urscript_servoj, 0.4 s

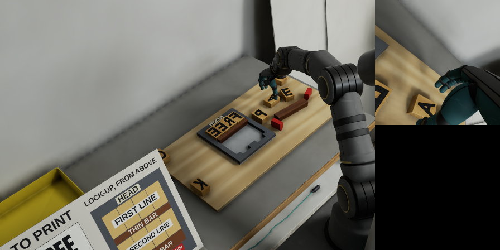R joints 32 38 3 79 4 29 -18, 569 -263 72, -7 -5 -100, 96 -28 -6, 59, tips 12 3 104, 18 75 105, 3 75 105. Torso joints 521. Base. Camera -239 719 1082, 59 -45 -67, -67 -74 -9
servoj([0.5551, 0.6666, 0.0593, 1.3759, 0.0785, 0.5141, -0.3201])
rq_move(67)
set_thumb([0.012, 0.003, 0.104])
set_index([0.018, 0.075, 0.105])
set_middle([0.003, 0.075, 0.105])
set_torso([0.521])
set_base([0.000, 0.000, 0.0000])

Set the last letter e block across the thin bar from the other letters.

servoj([0.7129, 0.7579, 0.0809, 1.2776, 0.1685, 0.4872, -0.3566])
rq_move(66)
set_thumb([0.013, 0.003, 0.104])
set_base([0.000, 0.000, -0.0001])
